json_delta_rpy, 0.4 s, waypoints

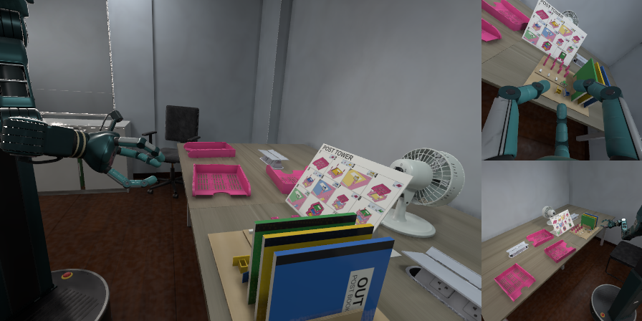R 650 -80 1019, 80 49 -34, 54 -84 5, 45, tips 0 -31 152, 27 15 153, -27 15 152. Base. Camera 1003 -570 1211, -26 93 -27, 95 29 7

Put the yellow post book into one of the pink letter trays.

{"arm": {"position": {"x": 0.5, "y": 1.0, "z": -0.2}, "rotation": {"roll": 0.1, "pitch": 0.2, "yaw": -0.1}, "thumb": {"thumb_x": 0.0, "thumb_y": -0.1, "thumb_z": 0.0}, "index": {"index_x": 0.2, "index_y": -0.2, "index_z": 0.0}, "middle": {"middle_x": 0.1, "middle_y": 0.2, "middle_z": -0.1}}, "base": {"forward": 0.0, "left": 0.0, "turn_left": -7.8}}
